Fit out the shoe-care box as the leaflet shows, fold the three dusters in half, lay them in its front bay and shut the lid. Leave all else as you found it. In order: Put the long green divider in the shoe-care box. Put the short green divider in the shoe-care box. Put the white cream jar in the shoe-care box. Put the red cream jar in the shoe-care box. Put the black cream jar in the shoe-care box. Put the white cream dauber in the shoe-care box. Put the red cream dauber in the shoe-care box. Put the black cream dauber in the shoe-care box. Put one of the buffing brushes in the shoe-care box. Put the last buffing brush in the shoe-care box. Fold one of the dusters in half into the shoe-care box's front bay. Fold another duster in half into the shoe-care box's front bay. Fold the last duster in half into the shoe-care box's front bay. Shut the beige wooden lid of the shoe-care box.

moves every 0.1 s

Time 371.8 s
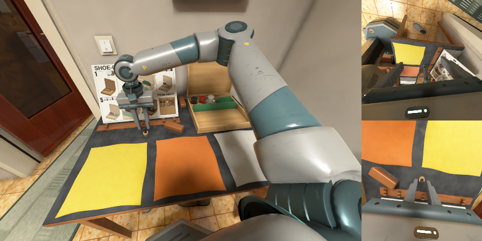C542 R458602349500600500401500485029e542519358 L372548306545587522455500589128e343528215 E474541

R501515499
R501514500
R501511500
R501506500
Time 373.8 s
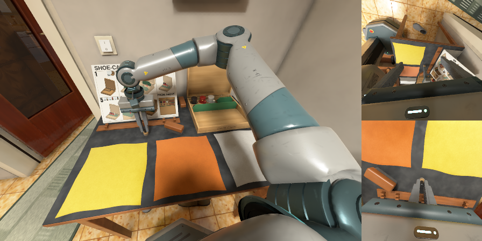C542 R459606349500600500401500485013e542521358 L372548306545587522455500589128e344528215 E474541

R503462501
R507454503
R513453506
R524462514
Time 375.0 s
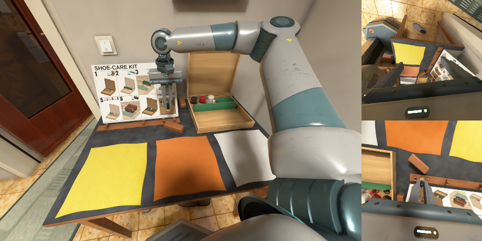C542 R488587371500600500401500485013e570516356 L372548306545587522455500589128e343528215 E474541

R545499533e533510497
R545499533e531510496
R545499533e529511496
R545499533e526510496
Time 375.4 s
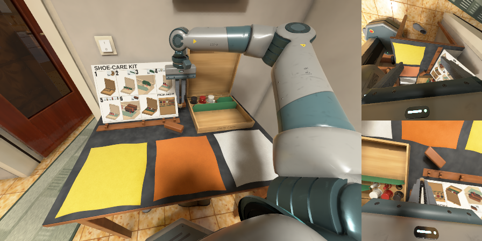C542 R502586383500600500401500485013e582519354 L371548306545587522455500589128e343528215 E474541

R544499534e524510496
R544500534e523509495
R543501534
R540505534
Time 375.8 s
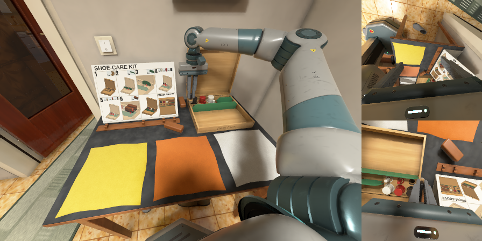C542 R517587395500600500401500485013e590522353 L371548306545587522455500589128e343528215 E474541

R534511534
R524522527
R514531518
R506530508
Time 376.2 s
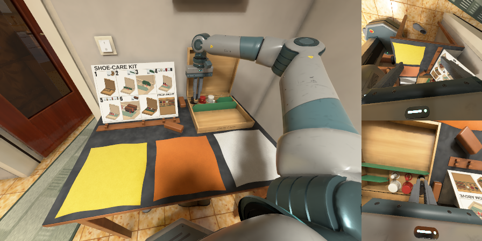C542 R524594403500600500401500485013e593528353 L371548306545587522455500589128e343528215 E474541

R502524502
R501513499
R501506499
hold
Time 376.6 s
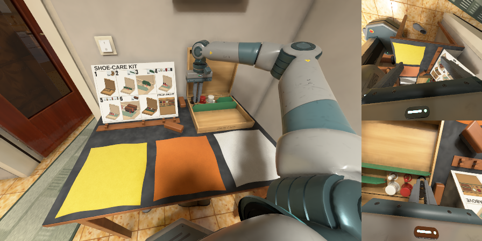C542 R524599404500600500401500485013e594530354 L372548306545587522455500589128e343528215 E474541

hold
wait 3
R501500499
R501501500
R501502500
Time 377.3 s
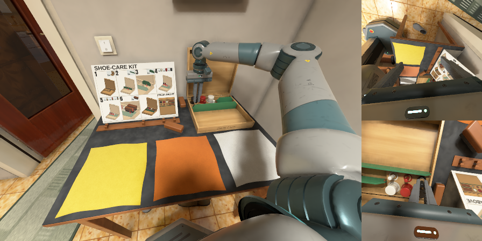C542 R525600404500600500401500485013e594531354 L371548306545587522455500589128e343528215 E474541

R500502500
R500502499e497499501
R500504499e497499501
R501506499
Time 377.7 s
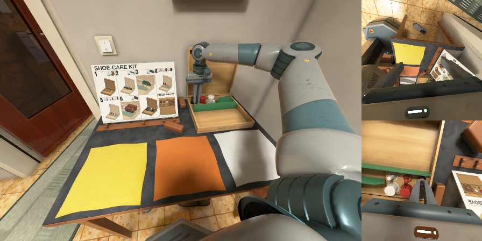C542 R525601404500600500401500485013e594531354 L371548306545587522455500589128e343528215 E474541

R500506499
R500504499
R501502499
hold
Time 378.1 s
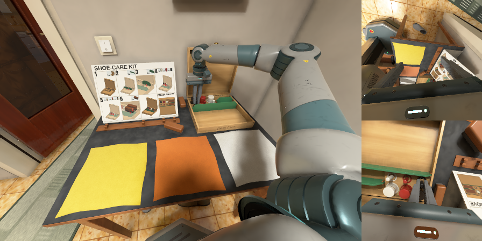C542 R524603404500600500401500485013e594531354 L372548306545587522455500589128e343528215 E474541

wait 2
R500500499
R500501499
R500503499
R500505499
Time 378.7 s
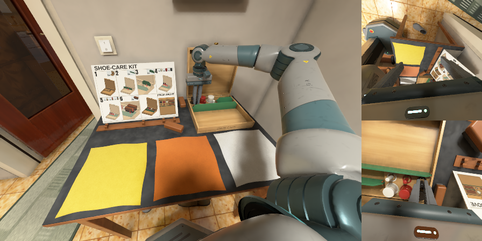C542 R524603404500600500401500485013e594531354 L371548306545587522455500589128e343528215 E474541

R501506499
R501506500
R501504500
R500503500
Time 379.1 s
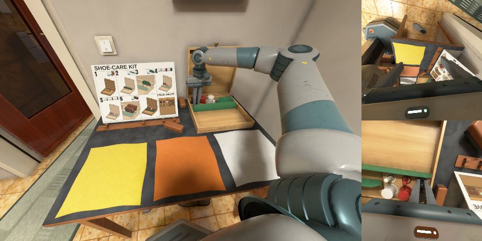C542 R525606404500600500401500485013e594533354 L371548306545587522455500589128e343528215 E474541

hold
hold
hold
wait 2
R501499499500500501514
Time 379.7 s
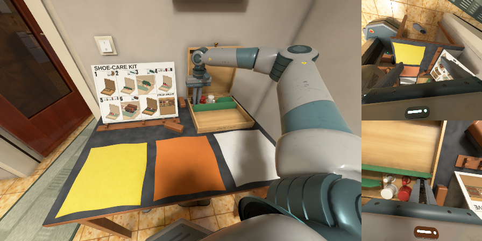C542 R524606404500600500401500485013e594533354 L371548306545587522455500589128e343528215 E474541

hold
hold
R500498499500500500500 L501499499
hold
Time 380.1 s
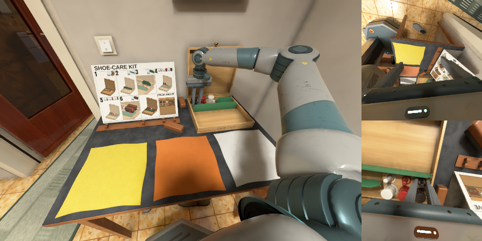C542 R525606404500600500401500485027e595533354 L371548306545587522455500589128e343528215 E474541

R500495499
R501490499
R501482499
R501476499
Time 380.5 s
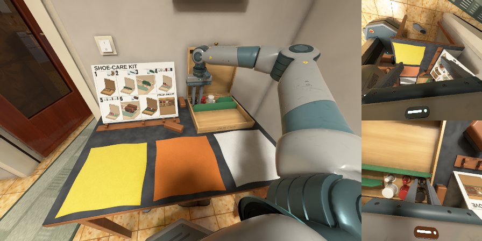C542 R525604404500600500401500485027e594532354 L372548306545587522455500589128e343528215 E474541

R500477499
R500482499
R501489499
R501494500
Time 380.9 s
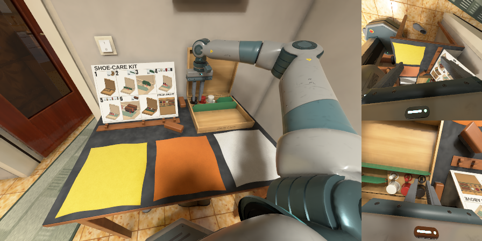C542 R525597404500600500401500485027e594530353 L372548306545587522455500589128e343528215 E474541

hold
hold
R500499499
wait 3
R500499499
hold
hold
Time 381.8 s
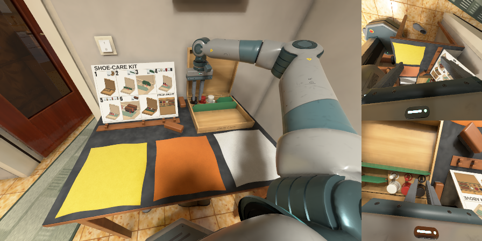C542 R524597404500600500401500485027e594529353 L372548306545587522455500589128e343528215 E474541

R498498498502500500500
R496497498505500501504
R492495496509500502500
R488494495513500502504e507493495
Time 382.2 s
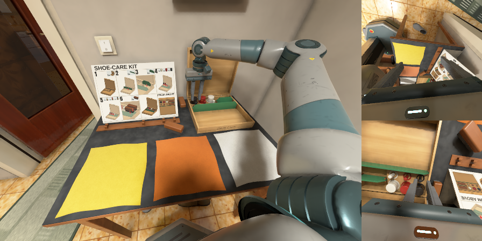C542 R523596403499600507401500485035e595529353 L372548306545587522455500589128e343528215 E474541

R485493494517500502500
R482493494519500502503
R478495496520499503500
R475498498519499503504
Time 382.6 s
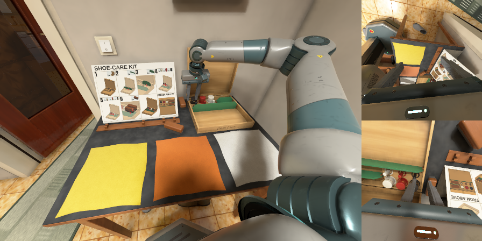C542 R516594402496596528401501485042e598526351 L372548306545587522455500589128e343528215 E474541

R473501499519499504500
R472503500519499504500
R476509502515499503500
R482513505511499502500
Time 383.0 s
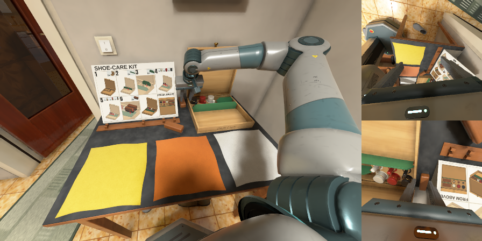C542 R507596402493588546401500484042e596527352 L371548306545587522455500589128e343528215 E474541

R490515507
R496513507
R499507505
hold
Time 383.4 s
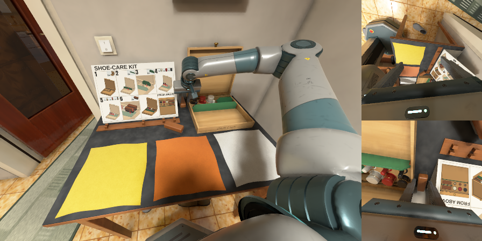C542 R505600404492587549401500484042e594529354 L372548306545587522455500589128e343528215 E474541

hold
hold
R500501500
R499504502e495500502
R499510505e494503503
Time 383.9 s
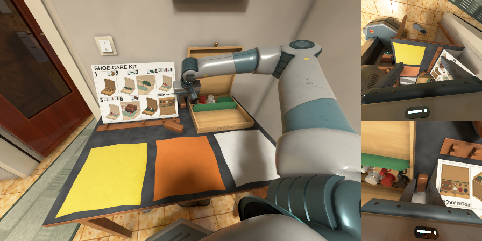C542 R505602405492587549401500484042e593529354 L372548306545587522455500589128e343528215 E474541

R498514508e493505504
R499518510
R499518510
R499515508
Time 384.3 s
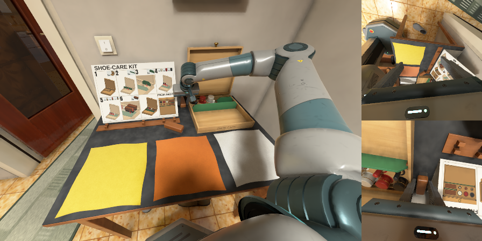C542 R504607408492587549401500484042e591531355 L372548306545587522455500589128e343528215 E474541

R499511505
R500505503
hold
hold
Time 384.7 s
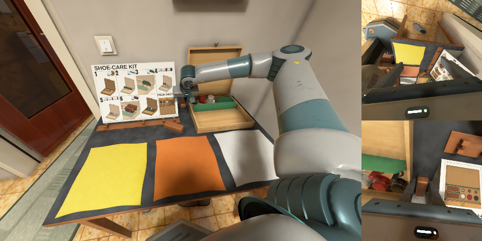C542 R504609409492587549401500484042e591533356 L372548306545587522455500589128e343528215 E474541

R501499500500500500485
hold
hold
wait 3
R501497497
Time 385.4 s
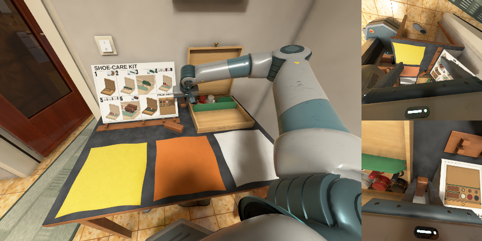C542 R504609410492587549401500484035e591533356 L372548306545587522455500589128e343528215 E474541

R501494493
R503492484
R504492475
R505495468
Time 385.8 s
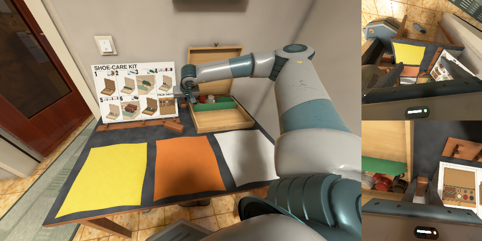C542 R505608405492587549401500484035e592532355 L372548306545587522455500589128e343528215 E474541

R506497464
R506499462e507496496
R506499461500500500500
R506499461
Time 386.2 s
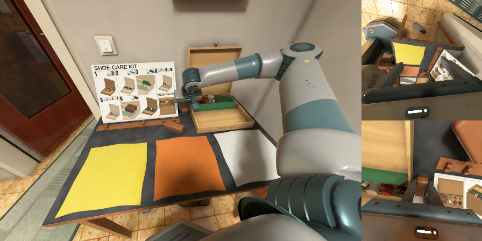C542 R507607393492586550401500484035e595531353 L372548306545587522455500589128e343528215 E474541

R506499461
R506501463
R505503467
R504505475
